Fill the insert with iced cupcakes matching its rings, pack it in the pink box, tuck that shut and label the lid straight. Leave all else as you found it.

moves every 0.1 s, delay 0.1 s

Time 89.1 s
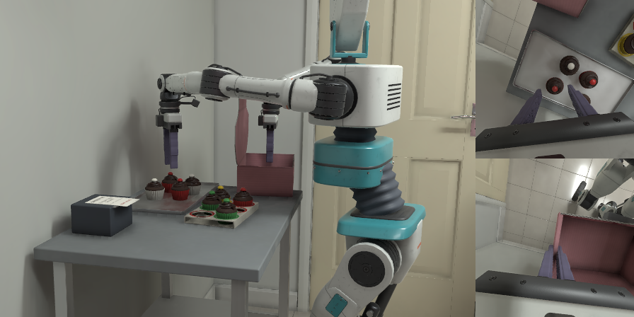C510 R529589747499600500489500401008e594500776 L444584691501600500535500406068e485514627

hold
hold
L499509500
L499519500500500500497
L500528500
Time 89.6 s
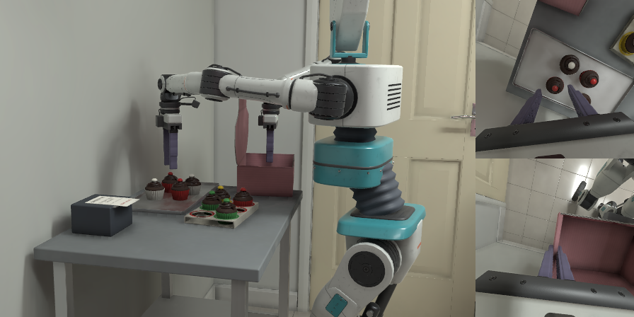C510 R529589747499600500489500401008e594500776 L444588690500600500535500406068e485516627

L500531500
L500527500501500500497
L500518500
L500509500500500500497
hold
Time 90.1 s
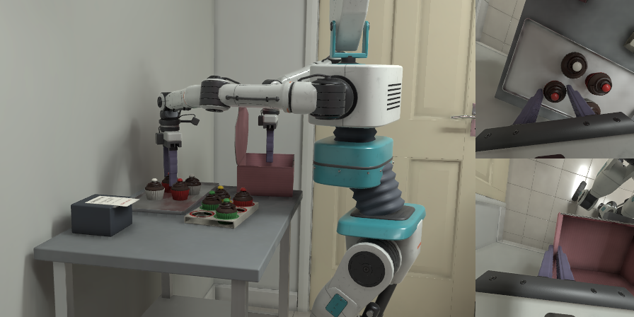C510 R528589747499600500489500401008e594500776 L444599690500600500535500406059e485522628

L500500500500500500497
hold
hold
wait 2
L500500500500500500497
L500500500500500500496
